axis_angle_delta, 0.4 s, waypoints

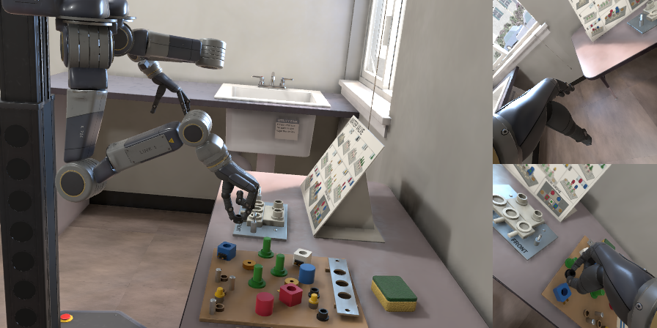R 437 -277 105, -1 -1 -100, 100 5 -1, 5, tips 15 33 124, 15 61 125, 7 44 65, -10 41 58, -22 41 52. L 245 438 205, 0 0 -100, -100 0 0, 96, tips 15 12 123, 21 -106 124, 4 -106 125, -13 -107 122, -28 -104 102. Base. Camera 305 -1387 556, 12 95 -28, 99 -10 8

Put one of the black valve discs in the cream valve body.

right position: 5.1 13.1 -0.9; rotation: 0.04 -0.04 1.00 3.8; gripper: 0.0; thumb: 0.1 0.8 -0.2; index: 0.1 -0.7 -0.2; middle: 0.0 0.0 0.0; ring: 0.0 0.0 0.1; little: 0.0 0.0 0.0
left position: 0.0 0.0 0.0
